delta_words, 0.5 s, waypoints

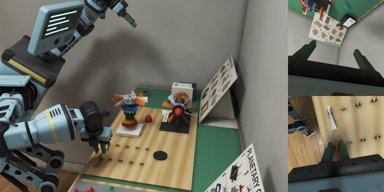R -164 654 978, 7 94 34, 98 0 -20, 19. L -51 236 1483, 70 71 8, -11 0 99, 110. Base. Camera 1503, 1 39 92, 100 -2 0

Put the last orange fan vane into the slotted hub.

R down 10 away 4 tipaway 0 L right 0 B500500500
